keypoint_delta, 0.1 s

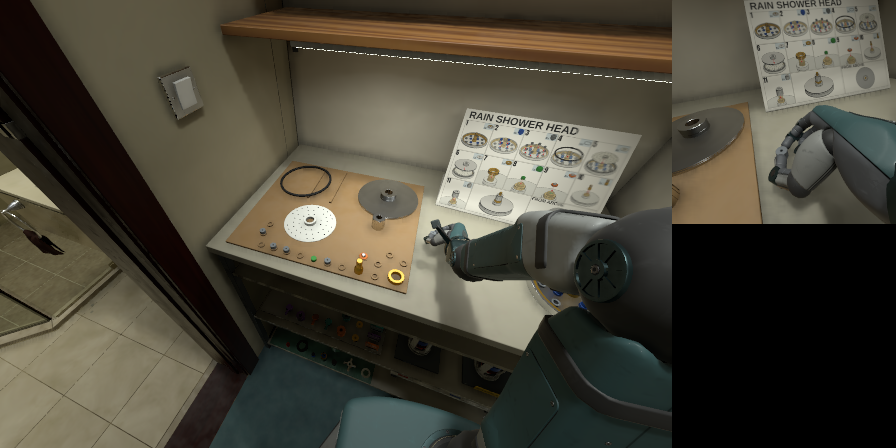R 274 556 501, -40 70 59, 83 0 56, 4, tips 17 32 106, 18 59 108, 7 44 67. Base. Camera 581, 0 71 70, 100 0 0

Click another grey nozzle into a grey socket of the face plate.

R502514494501486517494486511t500501499i501497499m500500500
